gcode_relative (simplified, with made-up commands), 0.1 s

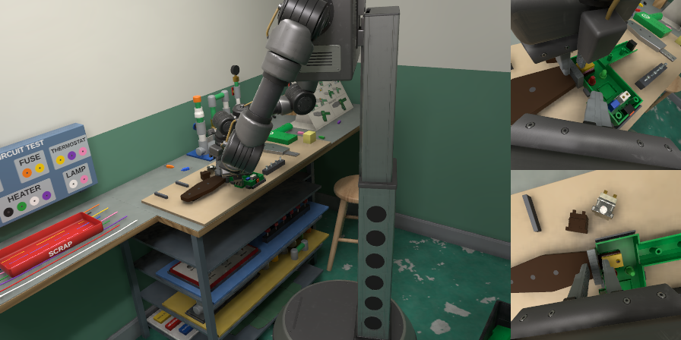R 481 -122 65, 19 -9 -98, -39 -92 1, 25. L 408 -84 64, 28 -73 -62, -93 -36 0, 0. Base. Camera -134 1411 797, 27 -87 -41, -96 -26 -8

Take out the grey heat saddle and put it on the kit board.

T1 G91 G1 X-0.4 Y0.1 Z-0.1 A-0.1 B-0.2 C0.1 S0.0
